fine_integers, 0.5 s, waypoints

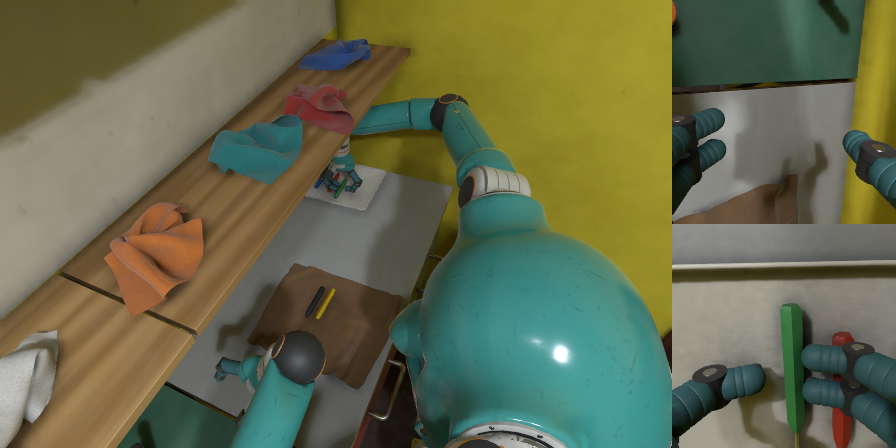R 424 -575 831, 2 0 -100, 99 -16 2, 21, tips 0 -19 129, 12 18 131, -12 19 131. L 437 124 950, 57 0 -82, 80 -20 56, 79, tips 0 49 145, 12 -47 147, -12 -48 147. Base. Camera 155 351 1659, 22 -67 -71, -97 -24 -7
42440,-57513,83081,23879,20228,250,2083,0,-1949,12899,1152,1837,13088,-1151,1852,13085,43707,12351,95023,20717,16959,6497,7901,0,4874,14535,1152,-4716,14694,-1152,-4758,14695,0,0,0

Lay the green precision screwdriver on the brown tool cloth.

41774,-57391,82377,23960,20299,139,2159,0,-1895,12896,1151,1903,13226,-1152,1864,13148,43784,12319,95070,20750,16942,6514,7935,0,4883,14530,1151,-4753,14693,-1152,-4793,14692,-32,-23,-3
